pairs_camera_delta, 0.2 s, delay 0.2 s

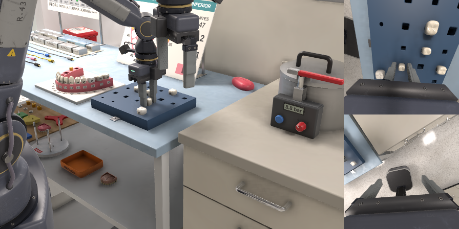R 6 -86 799, 1 90 43, 42 39 -82, 110. L -72 -43 1197, 0 91 42, 66 -32 68, 30. Base. Camera 511, -1 -91 -42

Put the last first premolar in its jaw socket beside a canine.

R: position x=+0 y=+0 z=+0 | L: position x=-1 y=-1 z=+1 grip=-30 | base forward=+0 left=+0 turn_left=+0.0
